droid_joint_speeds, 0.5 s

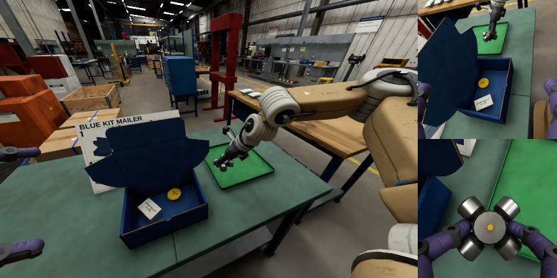R joints 119 48 -114 120 -60 -9 -123, 456 -257 139, 46 16 -87, 25 -97 -5, 39, tips 0 -26 144, 0 30 146. L joints 92 56 -23 142 -76 25 -158, 300 136 369, 36 -77 -53, -93 -24 -28, 126, tips 0 75 146, 0 -74 147. Torso joints 517. Base. Head -24 33. Camera 101 -36 526, 76 -34 -55, -40 -92 0

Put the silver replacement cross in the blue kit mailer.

[0.10, -0.84, 0.23, 0.10, -0.12, 0.08, 0.83, 0.81, 0.000, 0.000, 0.000, 0.000, 0.000, 0.000, 0.00, 0.00, 0.00, 0.00, 0.00, 0.00, 0.00, 0.00, 0.000, 0.000, 0.000, 0.000, 0.000, 0.000, 0.001, 0.000, 0.000, 0.000, 0.00, 0.00]
